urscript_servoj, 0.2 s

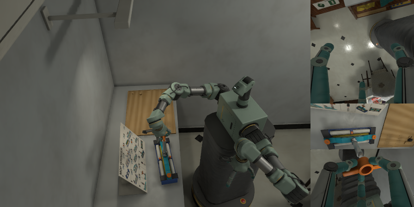R joints 113 2 -107 57 -115 140 -51, 525 -55 344, -23 -24 -94, -62 -71 33, 34, tips 0 -22 144, 25 12 145, -23 10 145. L joints 152 76 -108 130 -109 146 -89, 253 361 403, 0 0 -100, 0 -100 0, 142, tips 0 82 147, 71 -41 147, -71 -41 147. Torso joints 377. Base. Camera 795 893 1624, -17 -68 -71, -95 30 -6
servoj([1.9706, 0.0399, -1.8630, 1.0002, -2.0050, 2.4516, -0.8913]) # right
rq_move(195) # right
set_thumb([0.000, -0.022, 0.144]) # right
set_index([0.025, 0.012, 0.145]) # right
set_middle([-0.023, 0.010, 0.145]) # right
servoj([2.6517, 1.3243, -1.8812, 2.2723, -1.8983, 2.5521, -1.5495]) # left
rq_move(0) # left
set_thumb([0.000, 0.082, 0.147]) # left
set_index([0.071, -0.041, 0.147]) # left
set_middle([-0.071, -0.041, 0.147]) # left
set_torso([0.377])
set_base([0.000, 0.000, 0.0000])

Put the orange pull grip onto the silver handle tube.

servoj([1.9397, 0.0833, -1.8124, 1.0927, -2.0191, 2.4083, -0.7768]) # right
rq_move(222) # right
set_index([0.016, 0.010, 0.143]) # right
set_middle([-0.015, 0.009, 0.143]) # right
servoj([2.6510, 1.3235, -1.8805, 2.2725, -1.8972, 2.5512, -1.5480]) # left
set_base([0.000, 0.000, -0.0001])
